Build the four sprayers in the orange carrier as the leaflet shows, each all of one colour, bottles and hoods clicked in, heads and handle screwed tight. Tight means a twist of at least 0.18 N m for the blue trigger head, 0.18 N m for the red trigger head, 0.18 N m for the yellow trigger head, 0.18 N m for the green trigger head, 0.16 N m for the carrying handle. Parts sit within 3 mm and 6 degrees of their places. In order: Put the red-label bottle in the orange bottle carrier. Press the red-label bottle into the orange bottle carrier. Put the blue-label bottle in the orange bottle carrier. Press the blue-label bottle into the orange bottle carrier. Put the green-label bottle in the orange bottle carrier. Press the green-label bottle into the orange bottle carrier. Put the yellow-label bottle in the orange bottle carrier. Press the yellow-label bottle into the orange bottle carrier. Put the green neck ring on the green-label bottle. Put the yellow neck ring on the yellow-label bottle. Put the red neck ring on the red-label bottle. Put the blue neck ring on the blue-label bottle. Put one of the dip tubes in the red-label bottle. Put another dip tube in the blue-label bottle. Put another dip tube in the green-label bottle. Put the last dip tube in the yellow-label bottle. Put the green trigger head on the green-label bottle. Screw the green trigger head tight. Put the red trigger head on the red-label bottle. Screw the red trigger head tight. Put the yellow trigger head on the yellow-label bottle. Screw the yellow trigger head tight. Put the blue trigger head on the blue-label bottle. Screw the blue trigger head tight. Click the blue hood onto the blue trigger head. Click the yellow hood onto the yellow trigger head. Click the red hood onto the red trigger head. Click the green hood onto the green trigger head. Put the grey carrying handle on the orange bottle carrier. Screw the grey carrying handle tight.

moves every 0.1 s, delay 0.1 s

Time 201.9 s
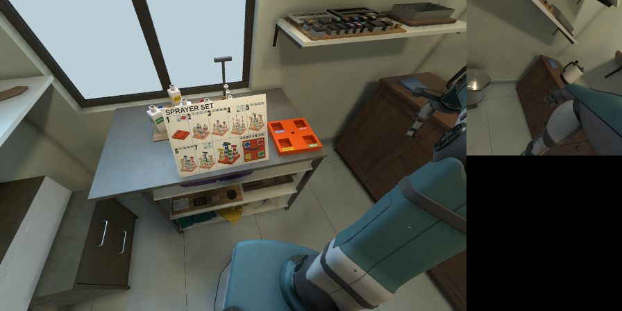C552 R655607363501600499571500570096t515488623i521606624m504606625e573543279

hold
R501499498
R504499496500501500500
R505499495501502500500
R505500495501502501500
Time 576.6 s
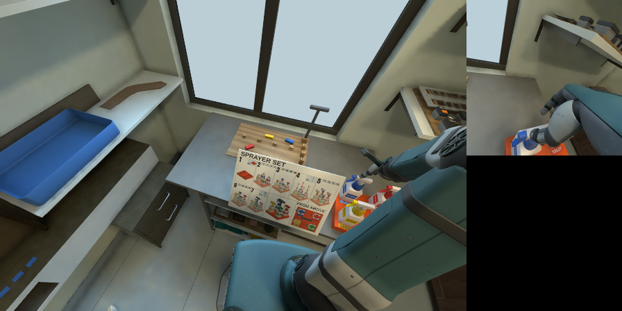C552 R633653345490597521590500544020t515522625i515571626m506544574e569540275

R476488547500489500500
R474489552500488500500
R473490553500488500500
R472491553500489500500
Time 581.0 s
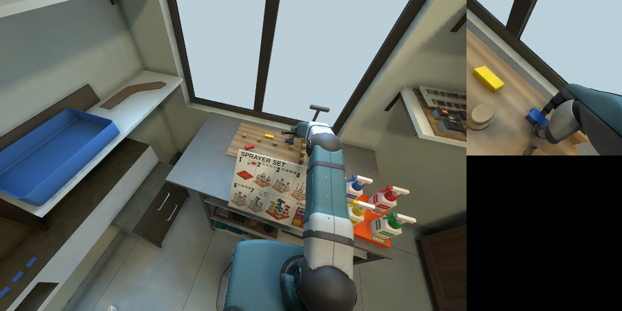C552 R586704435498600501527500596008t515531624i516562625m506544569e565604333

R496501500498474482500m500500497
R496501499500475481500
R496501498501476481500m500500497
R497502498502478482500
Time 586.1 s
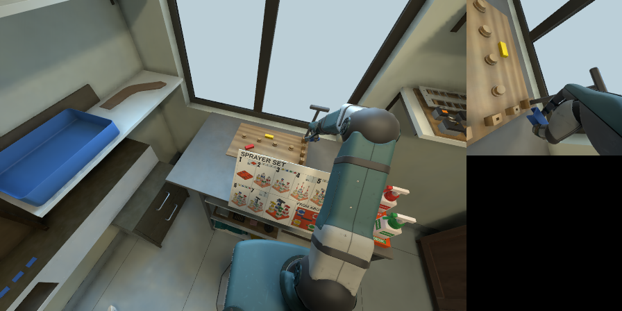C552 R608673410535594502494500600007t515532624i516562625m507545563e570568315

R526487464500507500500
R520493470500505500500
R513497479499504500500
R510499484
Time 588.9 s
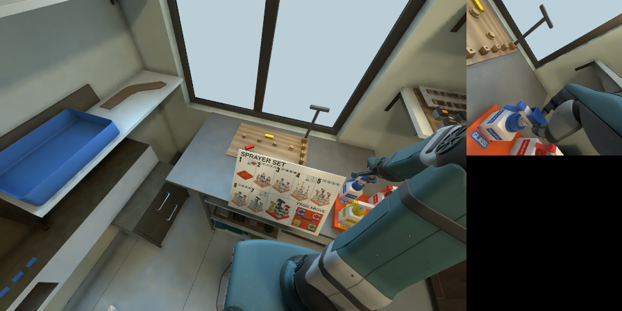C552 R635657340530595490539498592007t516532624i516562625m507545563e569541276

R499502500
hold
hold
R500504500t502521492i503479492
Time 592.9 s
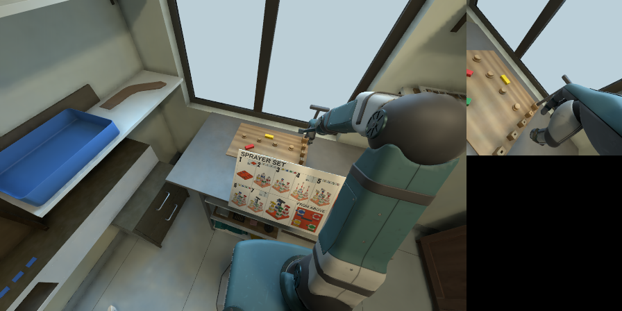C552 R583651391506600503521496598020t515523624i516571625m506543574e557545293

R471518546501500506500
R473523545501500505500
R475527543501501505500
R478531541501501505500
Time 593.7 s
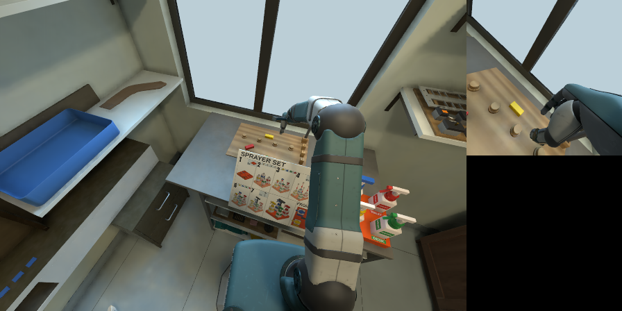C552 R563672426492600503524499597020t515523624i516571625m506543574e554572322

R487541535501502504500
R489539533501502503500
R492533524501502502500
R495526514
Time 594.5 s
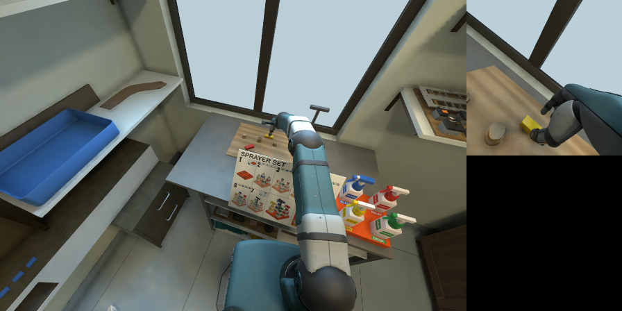C552 R555695445485599504528500596020t515523624i516571625m506543574e552603335

hold
hold
R501510500
R501520500
R501522500
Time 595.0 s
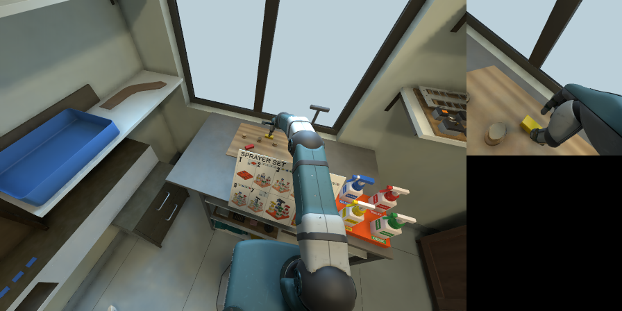C552 R555696445485599504528500596020t515523624i516571625m506543574e552604336

R500517500t500505500i499496500
R500509500
Rt500505500i500496500
Rt500505500i500495500
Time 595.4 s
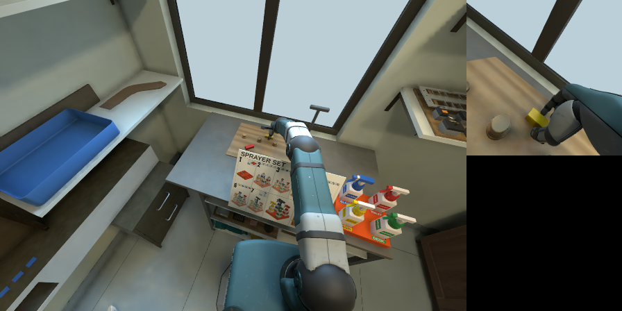C552 R555704445485599504528500596015t515526624i515569625m506543574e552610337

Rt500504500
Rt500504500i500495500
Rt500502500i500497500
Rt500503499i500496499
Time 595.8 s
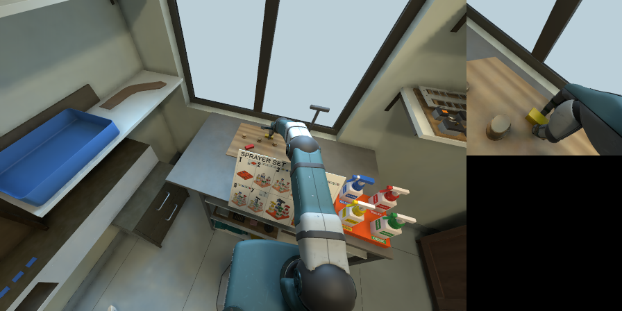C552 R555704445485599504528500596009t515530625i515564626m506543574e552610337

Rt501507498i501493498m500500497
Rt501511497i502490497
R500500500500499499500m500500497
R499501500499493495500t501511497i502490497m500500497
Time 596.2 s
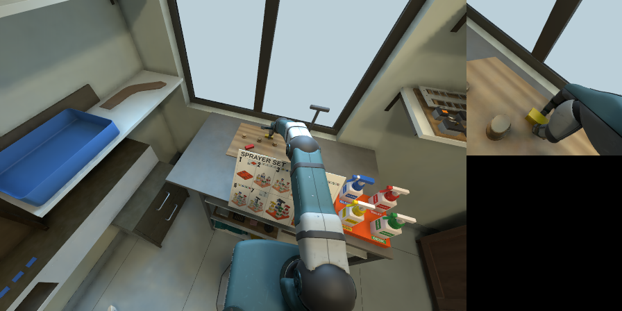C552 R555704445485599504528500596007t515531624i516563625m506543571e552610337

R498501500498486490500i501490497m500500497
R497501500498480486500m500500497
R497501500499477484500
R496501500500476483500m500500497
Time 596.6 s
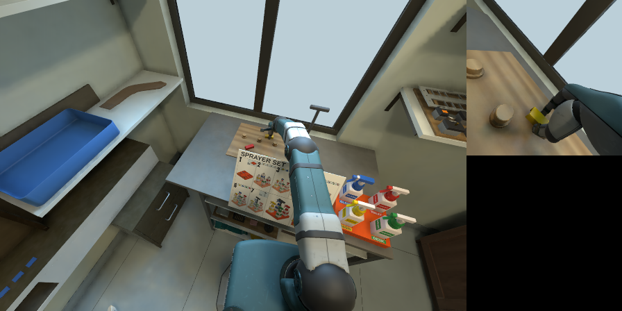C552 R555704445501600500506500600007t516532624i515563625m506544568e551612337

R496501499501476482500
R496501498503476482500m500500497
R497502498505477482500
R498502498507478482500
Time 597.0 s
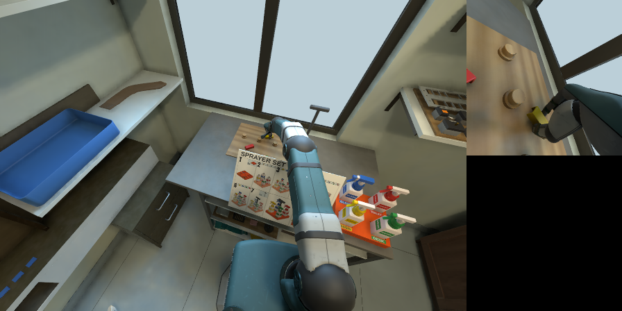C552 R555704445526596508471500596007t516532624i515563625m506544565e549610337

R498502497508480482500m500501499
R498502497508483484500
R498502497508486486500t500508498i501492498
R499502498505492491500t500503499i500497499
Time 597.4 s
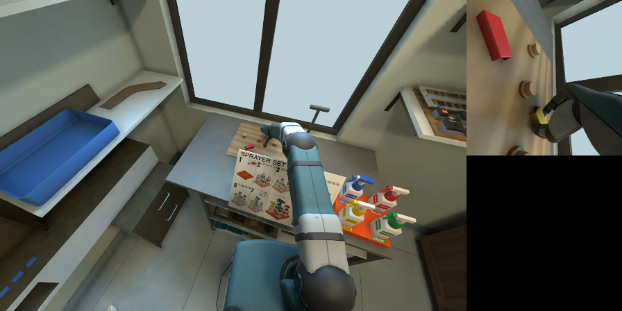C552 R554704444543586528446500584007t516532624i515563625m506544563e548605336

R500501499502497497500t500499500i500501500m500499501
Rt500497500i500503500
Rt500495500i500505500
hold
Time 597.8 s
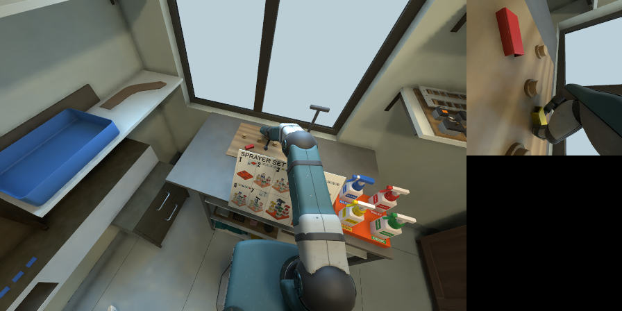C552 R554704444546582533442500581011t515530624i515566625m506544564e547604336

Ri500501500
Rt501498500
Rt501499500
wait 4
R499500500
hold
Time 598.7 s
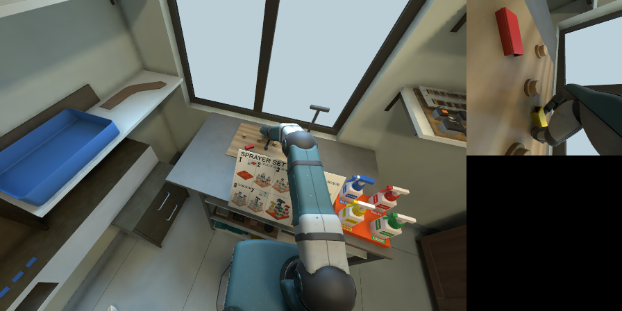C552 R554704444546582533442500582015t515526624i515568625m506544564e547604336

hold
hold
R500499501497504504500
R501498502495508508500
R501498502494509509500t500499500m500500501
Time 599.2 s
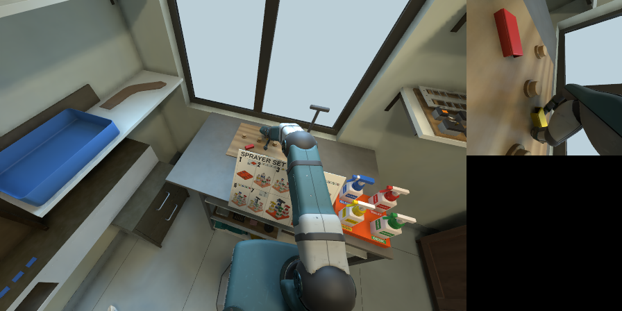C552 R554704444545584531444500583015t516526624i515568625m506544564e547604336

R500498502495508508500i500501500m500500505
R500498501497505505500m500500506
R500499500499502502500m500500502
Rm500500502
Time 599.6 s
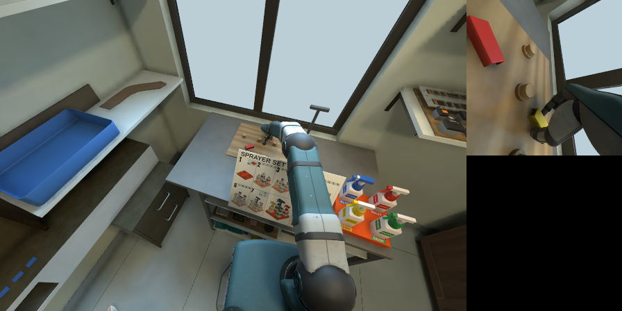C552 R554704444538590520453500588016t516525624i515569625m506543568e548606336

Rt499505500i500495500m500500505
hold
Ri500495500
Rt500504500i500495500
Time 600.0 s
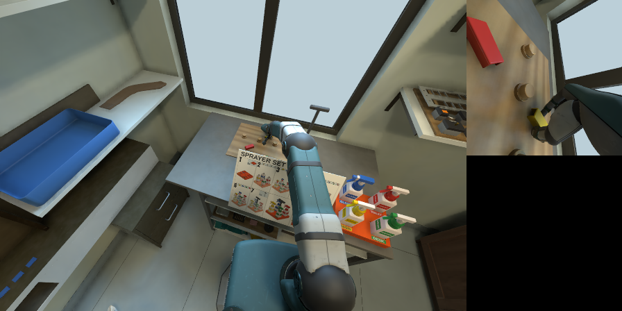C552 R554704444538590520453500588011t515528624i515566625m507543573e548606336

Rt500504500i500495500
Rt500502499i500496499
Rt501509497i502490496m500500498
Rt502516495i503484494m500500497
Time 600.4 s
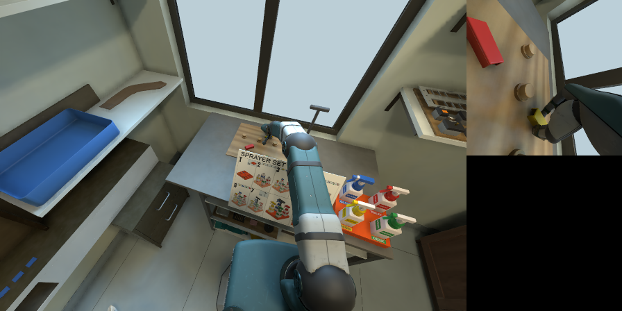C552 R554704444538590520453500588009t515530624i515562626m506543574e548606336

Rt502518494i503484494m500500497
R500500500m500500497
Ri502484494m500500497
Rm500500497
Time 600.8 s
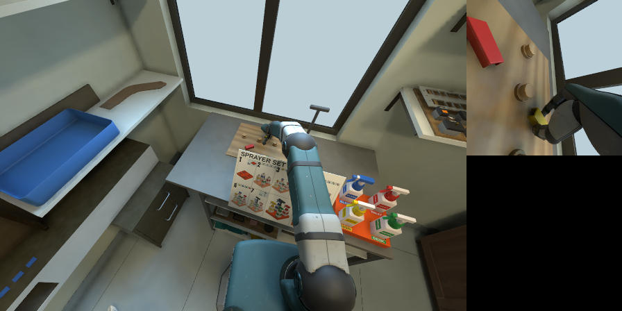C552 R554704444538590520453500588007t515531624i516561625m507543570e548606336

Rm500500497
hold
R500497500m500500497
R500492500e500492500
R500486500m500500497e500486500
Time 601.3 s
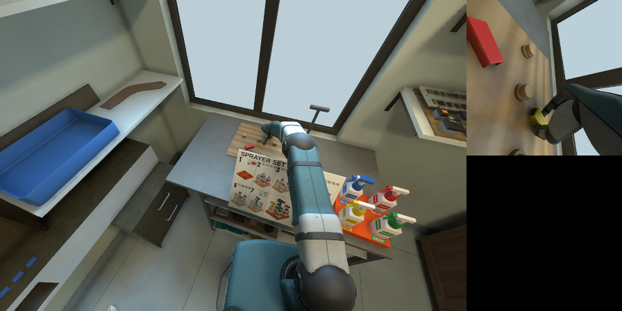C552 R554703444538590520453500588007t515531624i515561625m507544566e548606336

R500481500e500481500
R500478499e500478500
R500474500m500501499e500475499
R500475500e500476499
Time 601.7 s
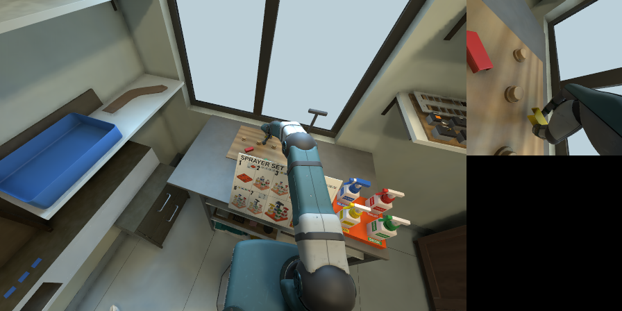C552 R554703444538590520453500588007t515531624i515561625m507544563e548606336

R500477500e500478500
R500480500e500480500
R500480500e500480500
R500478500e500479500
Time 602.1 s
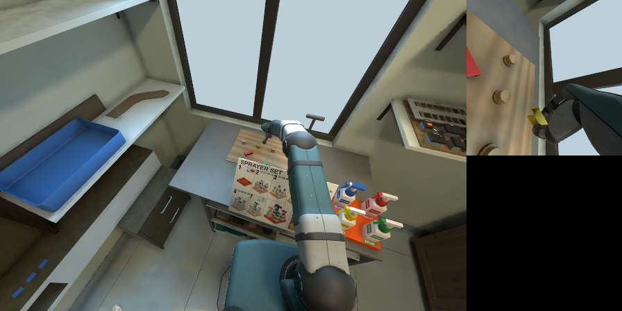C552 R554702444538590520453500588007t515531624i515561625m507545563e548605336

R501481500e500481500
R501481500e500481500
R500481500e500481500
R500480500e500481500
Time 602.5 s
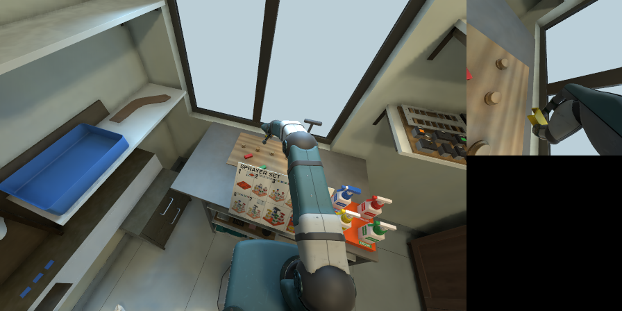C552 R554702444538590520453500588007t515531624i515561625m507545563e548605336

R500481500e500481500
R500480500e500480500
R500480500e500480500
R500480500e500480500
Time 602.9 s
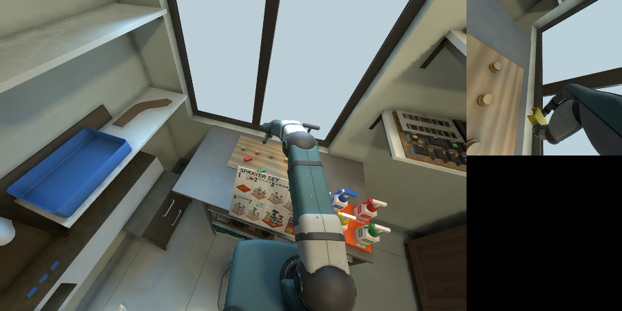C552 R554702444538590520453500588007t515531624i515561625m507545563e548605336

R500480500e500480500
R500480500e500480500
R500480500e500480500
R500480500e500479500
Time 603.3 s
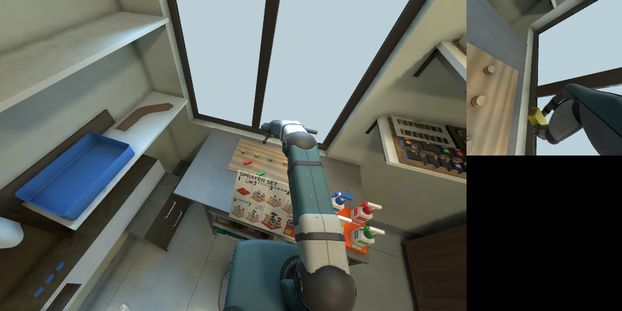C552 R554702444538590520453500588007t515531624i515561625m507545563e548605336

R500483500e500481501
R500488500e500487501
R500494499
hold
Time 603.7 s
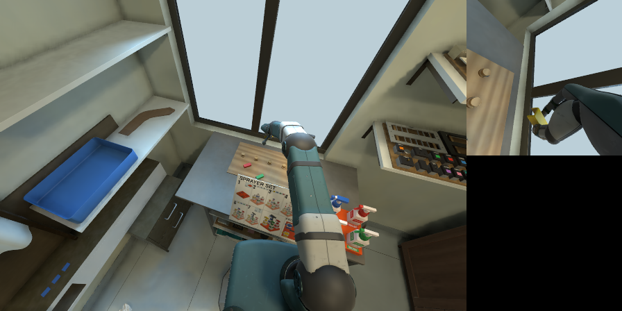C552 R554704445538590520453500588007t515531624i515561625m507545563e548607336

hold
hold
hold
R502499499
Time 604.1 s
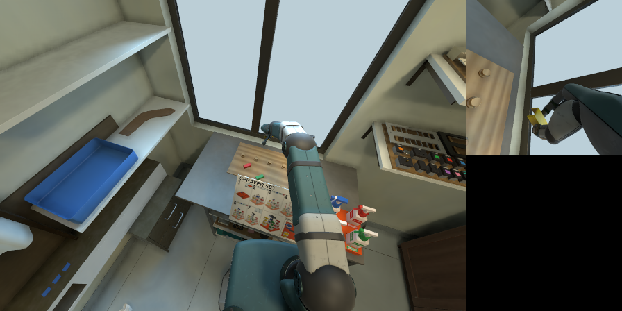C552 R554704444538590520453500588007t515531624i515561625m507545563e548606336

R509498490500501500500
R518496480500503500500
R527494468500505500500
R534494460500506500500
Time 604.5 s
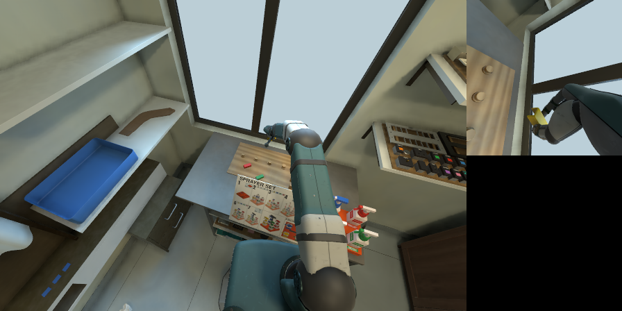C552 R559703439539590519456500590007t515531624i515561625m507545563e550601335

R537494457500507500500
R538494456499507500500
R538494455499507500500
R538495453499507500500
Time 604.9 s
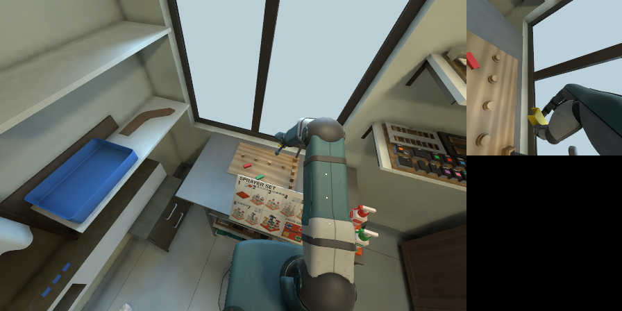C552 R573701420540590516464499593007t515531624i515561625m507545563e556587330

R537495452499508500500
R536496452499508500500
R535497452499508500500
R533498453499508500500
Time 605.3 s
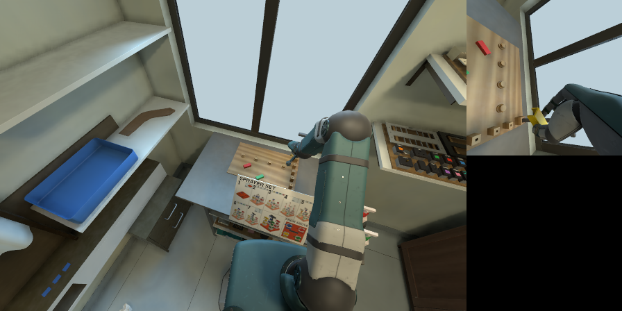C552 R588699400542590511475500597007t515531624i515561625m507545563e563576323

R527498460500507500500
R521499468500506500500
R515500477499504500500
R511500482499503500500
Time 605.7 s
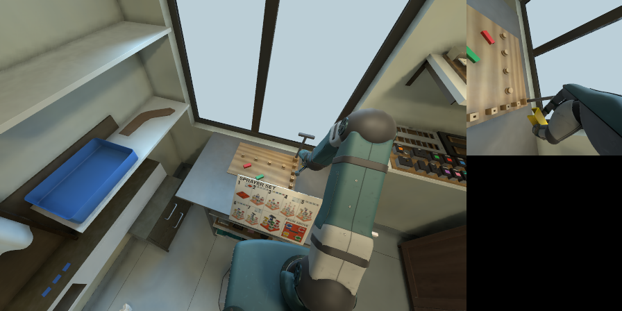C552 R597698385542590507485500599007t515531624i515561625m507545563e569570318

R514500476499504500500
R518501466500506500500
R521501456500508500500
R523501450500509500500
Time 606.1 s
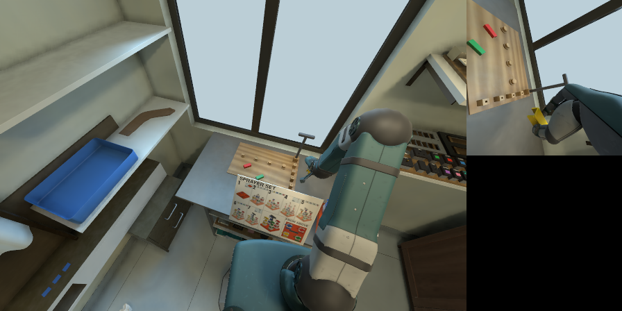C552 R603698373543590504491500600007t515531624i515561625m507545563e573568314

R523501446499510500500
R523501445499510500500
R521502444500511500500
R520503444500512500500
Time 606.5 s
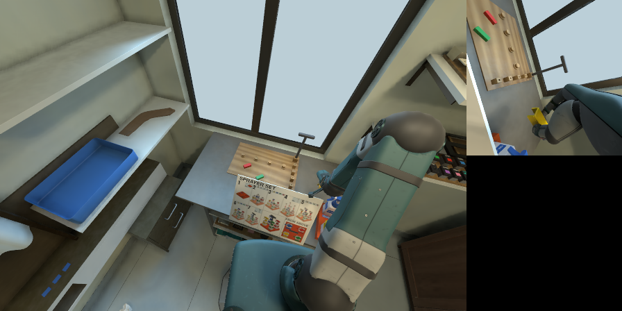C552 R612699351543590497506500600007t515531624i515561625m507545563e579564307

R519503444500512500500
R518503444499512499500
R517503444499513499500
R516504448499513500500
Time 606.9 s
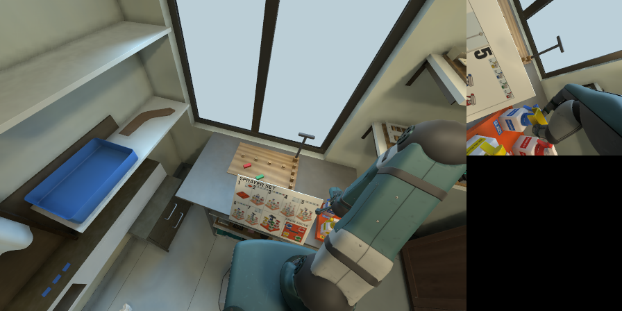C552 R618700328542590490523500597007t515531624i515561625m507545563e587563300

R512507461499510500500
R509510475499506499500
R505507487499503499500
hold
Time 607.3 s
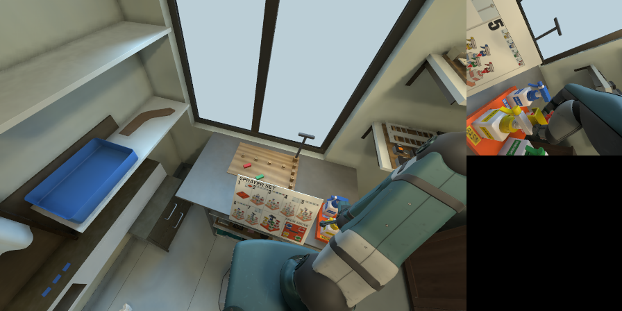C552 R622703314540590485535500594007t515531624i515561625m507545563e595565295

R501500498
hold
hold
hold
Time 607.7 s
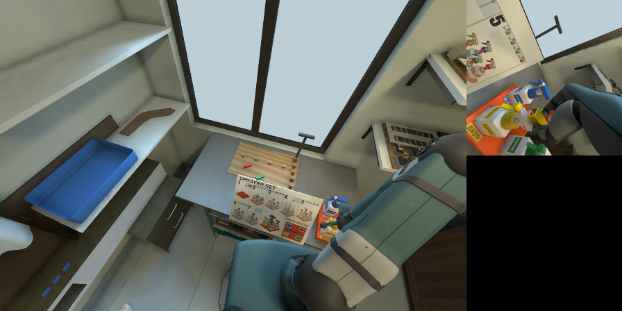C552 R623703313540590484535500594007t515531624i515561625m507545563e596566294

hold
R501500501
hold
hold
hold
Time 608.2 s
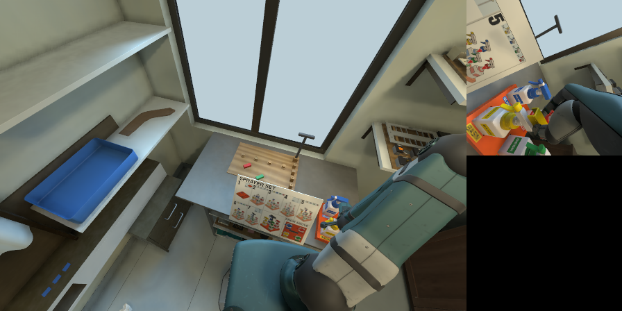C552 R623703313540590484535500594007t515531624i515561625m507545563e596566294

R500504499501501500500
R501509498501502501500
R502510498501502501500
R501509499
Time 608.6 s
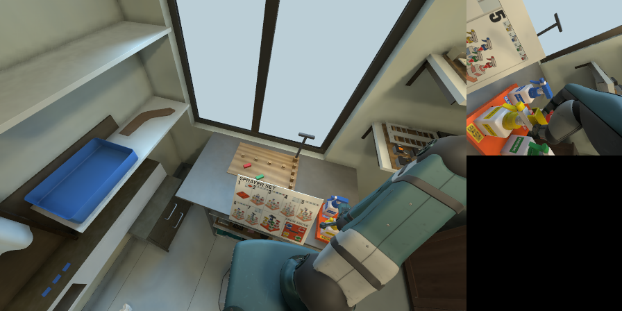C552 R623706312539591484537500593007t515531624i515561625m507545563e598568295

R499509500
R498509500
hold
R499502500
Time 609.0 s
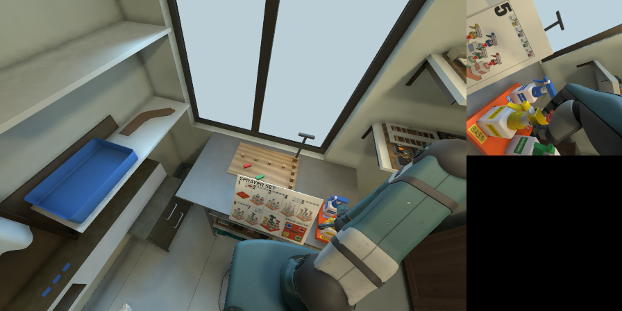C552 R623709312539591485538499593007t515531624i515562625m507545563e600572297

hold
hold
R500504500t502521493i504480493
R500509500t503532486i506469485m500500501
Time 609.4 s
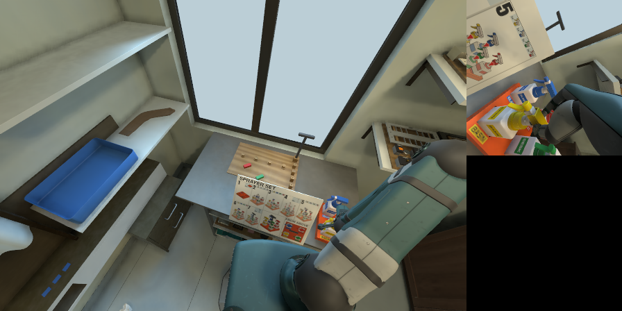C552 R623710312539591485537499593007t515531624i515562625m507545563e600572297

R500511500t504535484i506466483
R500514500i506466482
Rm500501500
hold
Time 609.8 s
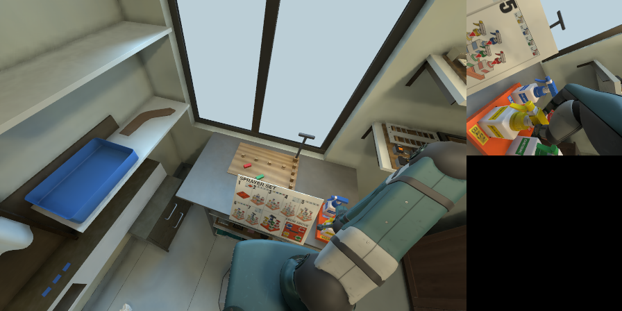C552 R624711313540590485537498593006t513533623i515562625m507545563e602575298

R501507500
R500502501t505526489i505473488
R500500501t501509497i501490497
R501499500t499499500i500501500
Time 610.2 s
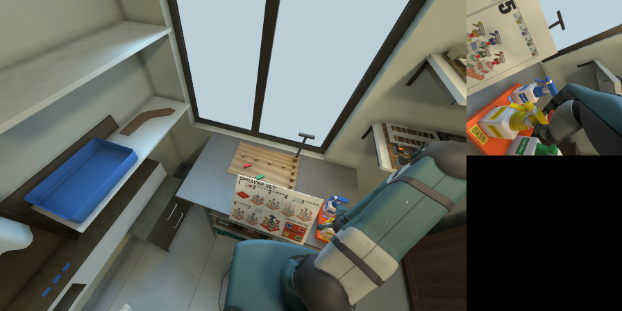C552 R623711313539591485537499593007t514532623i516562625m507545563e601574298

R500498500t499498500i500503500
R500498500t499496500i500505500
Rt501492500i500507500m500500503
R500499500m500498506
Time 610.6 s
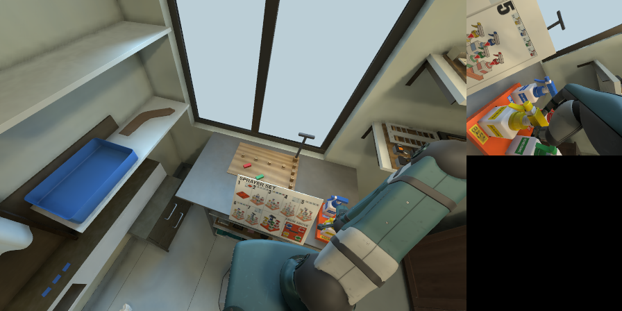C552 R623710312539591485537499593013t513528623i515566625m507545563e601573297

Rt502496501i500503500m499500506
Rm499500506
R500498501m500499505
R500489502500499500500m500500502
